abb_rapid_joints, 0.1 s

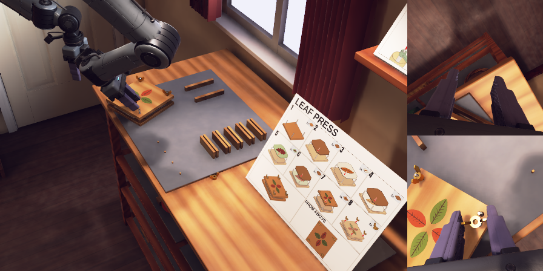R joints 44 17 -135 103 34 -91 -58, 243 -77 94, 57 -15 -81, -41 -91 -11, 32. L joints -37 28 -41 122 28 -76 -20, 117 151 108, 0 0 -100, 65 76 0, 46. Torso joints 766. Base. Camera -77 -1310 1024, 32 69 -65, 91 -42 1
T_ROB_R: MoveAbsJ [44.0,16.9,-134.7,103.1,34.1,-91.2,-57.9], vmax, fine, tool0;
T_ROB_R: g_MoveTo 32.3;
T_ROB_L: MoveAbsJ [-36.7,27.8,-41.4,122.1,28.3,-76.1,-20.3], vmax, fine, tool0;
T_ROB_L: g_MoveTo 45.6;
Set_torso [765.9];
Set_base [0.0,0.0,0.0];

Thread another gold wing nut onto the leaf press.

T_ROB_R: MoveAbsJ [43.9,17.3,-134.4,103.0,34.0,-90.9,-58.1], vmax, fine, tool0;
T_ROB_R: g_MoveTo 0.0;
Set_base [-0.1,0.1,0.0];
